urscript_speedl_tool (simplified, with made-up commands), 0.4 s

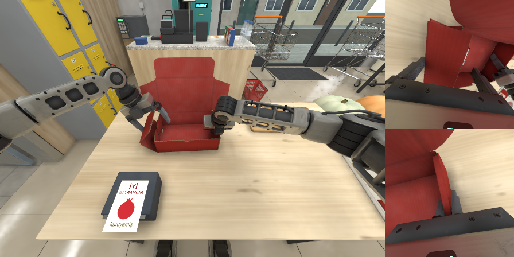R 95 417 406, -2 89 45, 100 0 4, 9. L -153 355 377, 39 92 2, 92 -39 5, 110. Base. Head 0 45. Camera 439, 0 71 71, 100 0 0

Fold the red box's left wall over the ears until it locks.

right: speedl(in_tool([0.000, 0.000, 0.000, 0.00, 0.00, 0.00]), a=5)
right: rq_move(255)
left: speedl(in_tool([0.000, 0.067, -0.003, -0.25, 0.00, 0.00]), a=5)
left: rq_move(0)
set_base([0.000, 0.000, 0.000])
set_head([0.00, 0.00])
